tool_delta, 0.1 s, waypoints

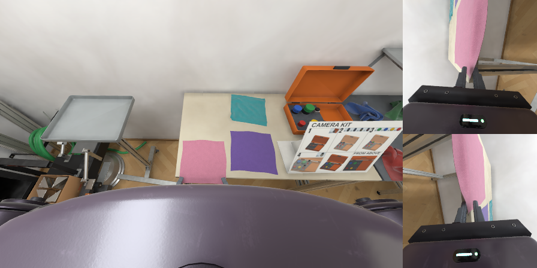R 114 721 133, -24 35 91, 1 -93 36, 15. L -103 720 136, 26 35 90, 0 93 -36, 15. Base. Head 0 60. Camera 727, 0 87 50, 100 0 0

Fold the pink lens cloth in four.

R500499500500500499486 L500503499499500500486 B500500500 E504499
